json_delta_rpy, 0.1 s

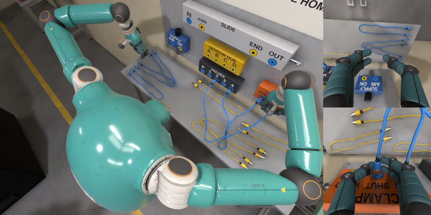R 530 -298 971, 16 0 -99, -8 100 -2, 10, tips 0 -13 145, 12 14 146, -12 14 146. L 336 333 1058, 13 0 -99, -1 100 0, 25, tips 0 22 145, 12 -21 146, -12 -20 147. Base. Camera 12 -297 1675, 25 44 -86, 73 -67 -13

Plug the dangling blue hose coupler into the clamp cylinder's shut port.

{"right": {"position": {"x": 1.5, "y": 0.0, "z": 0.0}, "grip": 0.00, "thumb": {"thumb_x": 0.0, "thumb_y": 6.6, "thumb_z": -5.5}, "index": {"index_x": 0.0, "index_y": -5.5, "index_z": -3.6}, "middle": {"middle_x": 0.0, "middle_y": -5.5, "middle_z": -3.5}}}
